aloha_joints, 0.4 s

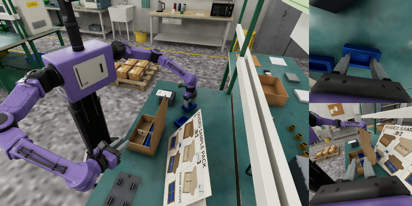R joints 91 54 72 75 20 -87 102, 550 -179 255, -12 96 -26, 99 13 0, 22. L joints 52 62 117 75 -79 -86 20, 556 454 48, 12 -3 -99, 26 97 0, 60. Torso joints 796. Base. Camera 916 -433 820, -48 61 -63, 79 61 0
[0.914, 1.085, 2.045, 1.314, -1.380, -1.496, 0.352, 0.63, 1.587, 0.942, 1.248, 1.313, 0.344, -1.524, 1.774, 0.23, 0.796, 0.000, 0.000, 0.000]

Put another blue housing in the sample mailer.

[0.994, 1.264, 2.074, 1.670, -1.246, -1.698, 0.693, 0.74, 1.585, 0.944, 1.248, 1.316, 0.343, -1.523, 1.771, 0.23, 0.797, 0.000, 0.000, 0.000]
